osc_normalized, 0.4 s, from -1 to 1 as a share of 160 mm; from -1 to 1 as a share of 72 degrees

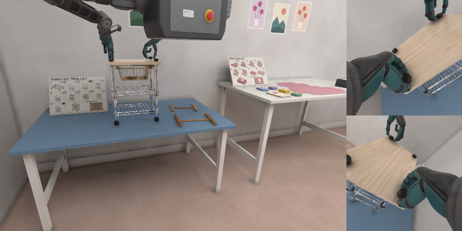R 596 -139 442, 0 -1 -100, 29 96 -1, 37, tips 15 21 124, 24 73 125, 7 73 125, -10 40 66. L 496 180 446, -1 -1 -100, -95 33 0, 38, tips 15 -20 124, 24 -73 126, 7 -73 125, -10 -41 66. Base. Camera -745 534 529, 78 -52 -34, -54 -84 2

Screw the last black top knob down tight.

[0.004, -0.001, 0.000, 0.001, 0.001, 0.618, 0.22, 0.000, 0.000, 0.000, 0.000, 0.000, 0.000, 0.000, 0.000, 0.000, 0.000, 0.000, 0.000, 0.002, 0.000, -0.004, -0.003, 0.004, 0.620, 0.21, 0.000, 0.000, 0.000, 0.000, 0.000, 0.000, 0.000, 0.000, 0.000, 0.000, 0.000, 0.000, 0.000, 0.000, 0.000]
